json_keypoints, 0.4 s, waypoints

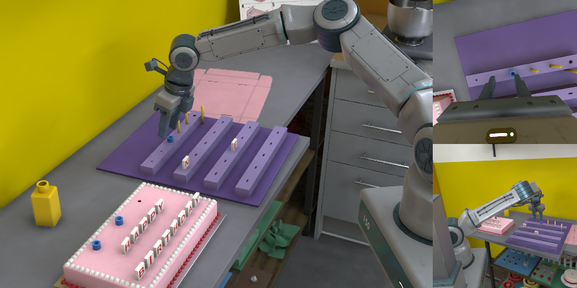R 555 -473 82, 21 -15 -97, -58 -81 0, 42. Base. Camera 599 847 804, -11 -86 -50, -99 13 0
{"arm": {"points": [529.8, -455.2, 198.4, 572.7, -447.8, 82.4, 536.8, -497.9, 82.3]}, "base": [0.0, 0.0, 0.000]}

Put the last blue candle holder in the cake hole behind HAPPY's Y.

{"arm": {"points": [523.7, -474.4, 189.3, 566.5, -467.4, 73.3, 530.4, -517.4, 73.3]}}
